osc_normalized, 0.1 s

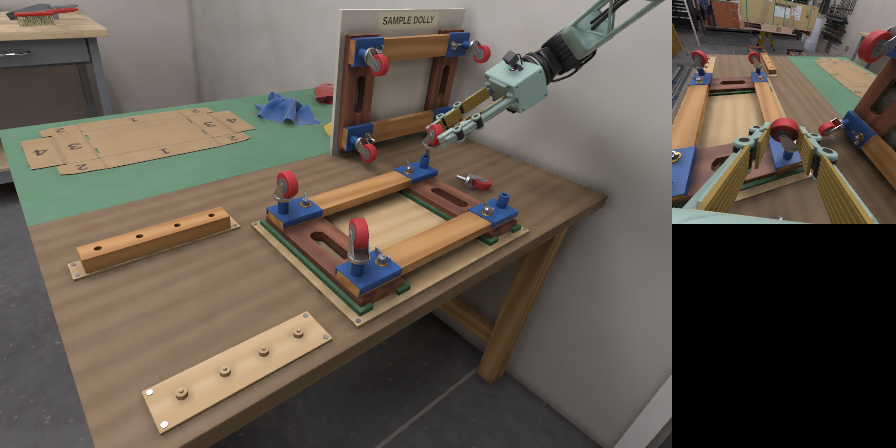R 943 -402 956, 32 76 -57, 92 -38 1, 47. Base. Camera 357 417 1297, 64 -55 -54, -62 -79 7

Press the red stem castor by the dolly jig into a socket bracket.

[0.002, 0.009, 0.000, 0.000, 0.000, 0.000, 0.57, 0.000, 0.000, 0.000]
